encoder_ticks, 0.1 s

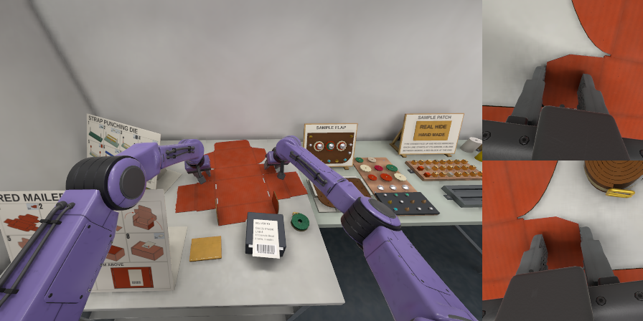R joints 71 17 112 44 -98 -69 37, 753 -166 19, 45 14 -88, 13 -99 -9, 41. L joints 108 -5 10 53 -2 -42 34, 711 148 18, 34 -5 -94, 13 -99 9, 41. Torso joints 719. Base. Head -2 42. Camera 133 -3 621, 74 -3 -67, -4 -100 0
2854,2242,3319,2545,931,1258,2474,41,3279,1994,2159,2647,2029,1573,2436,41,719,0,0,2048,2025,2529

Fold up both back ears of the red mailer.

2856,2239,3320,2544,936,1256,2475,40,3281,1994,2162,2645,2031,1572,2436,40,718,0,0,2048,2025,2529
